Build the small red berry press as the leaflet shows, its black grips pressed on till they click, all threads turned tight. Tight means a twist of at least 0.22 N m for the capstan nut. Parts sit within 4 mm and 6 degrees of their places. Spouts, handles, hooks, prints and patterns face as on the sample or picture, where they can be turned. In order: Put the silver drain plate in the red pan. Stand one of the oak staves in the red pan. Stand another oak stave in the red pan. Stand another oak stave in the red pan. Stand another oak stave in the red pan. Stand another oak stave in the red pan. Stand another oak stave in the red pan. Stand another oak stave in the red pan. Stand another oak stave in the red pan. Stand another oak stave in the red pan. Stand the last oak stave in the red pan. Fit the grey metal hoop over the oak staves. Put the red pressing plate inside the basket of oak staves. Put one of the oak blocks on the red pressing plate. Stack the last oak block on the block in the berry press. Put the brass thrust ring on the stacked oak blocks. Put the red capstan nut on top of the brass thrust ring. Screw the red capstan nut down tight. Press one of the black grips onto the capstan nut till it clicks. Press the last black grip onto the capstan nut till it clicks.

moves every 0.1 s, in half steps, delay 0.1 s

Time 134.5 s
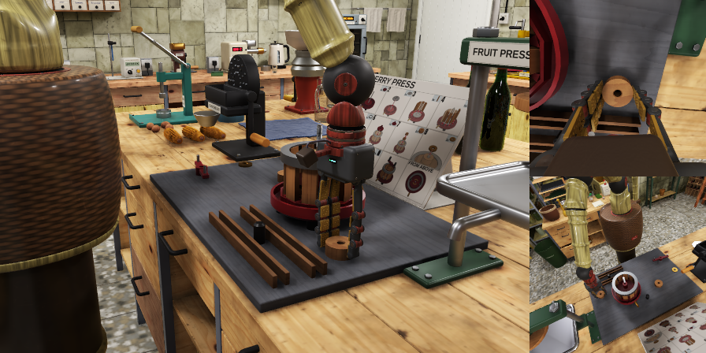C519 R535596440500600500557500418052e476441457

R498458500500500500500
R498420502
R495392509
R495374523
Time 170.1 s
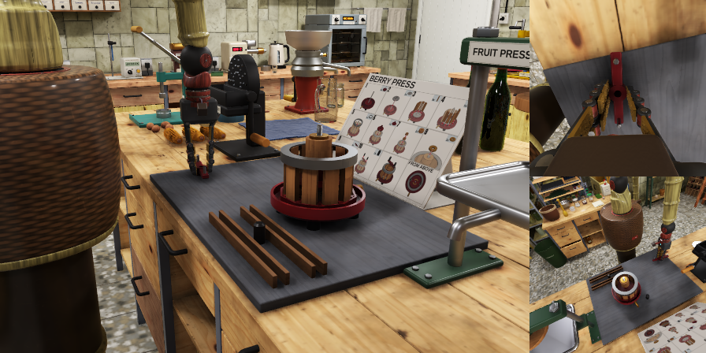C519 R457597558500600500595500530030e440426541

hold
hold
R499482496
R505466491
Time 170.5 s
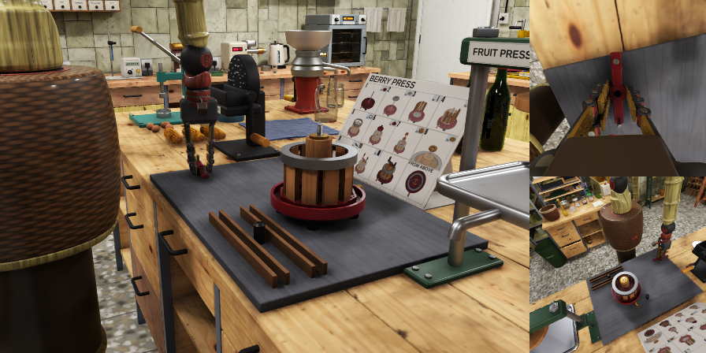C519 R457597558500600500595500530030e440426541

R523446476500494500500
R542434455500488500500
R561430438500484500500
R572434426500482500500
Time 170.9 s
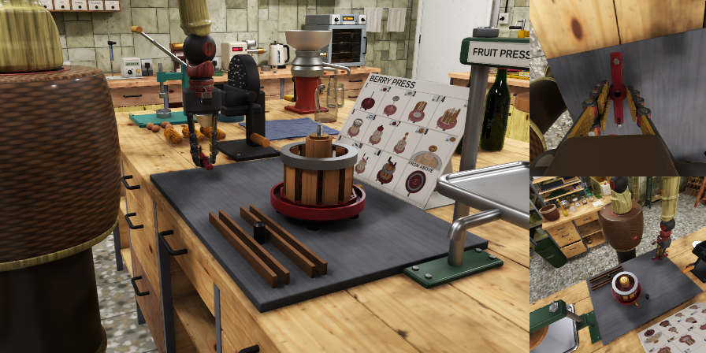C519 R462588554500600500594500534030e440418534

R577438423500480500500
R577438423498480500500
R577436423498478500500
R577436423498478498500
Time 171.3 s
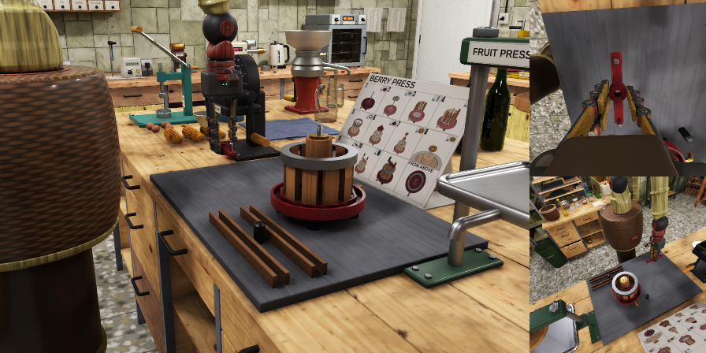C519 R478574537499600501588500547030e444407515

R577436423500480498500
R577438421498480498500
R579438423498480498500
R579438423498478500500
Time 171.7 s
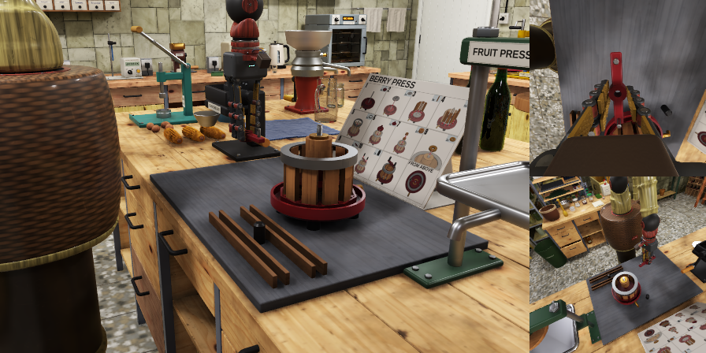C519 R492564523500600501581499558030e445402505

R579436423498478500500
R577436423498478498500
R577438423500480498500
R575438424500480498500
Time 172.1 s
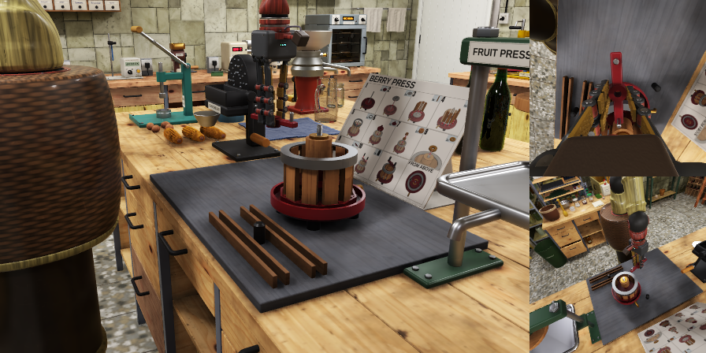C519 R508552508500600500572500570030e446398495

R572440428498480500500
R567448435498482498500
R556476445498484498500
R544504457500488498500
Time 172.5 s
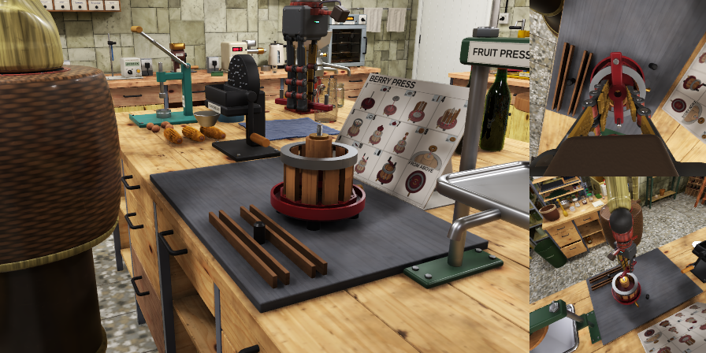C519 R523541493500600501561500579030e448397487

R524524474
R511528490500498498500
R498518500
hold
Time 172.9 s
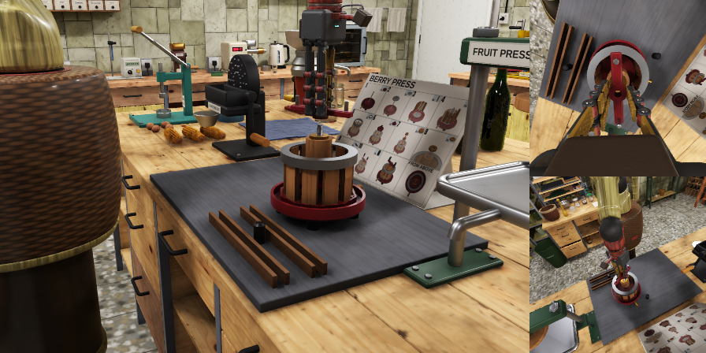C519 R529545486500600501557500582030e454402484

hold
hold
hold
hold
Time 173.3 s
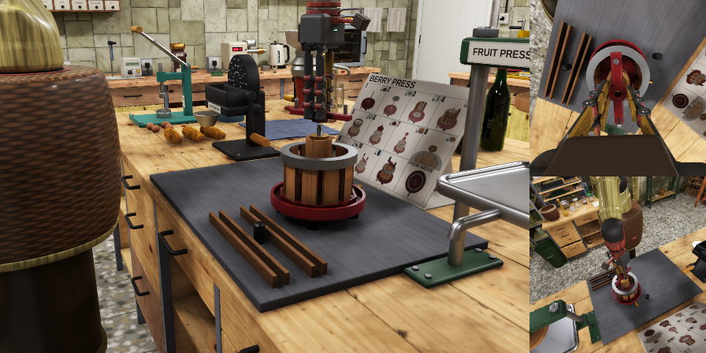C519 R529546487500600500557500582030e454402484

hold
R494494503
hold
R494494503
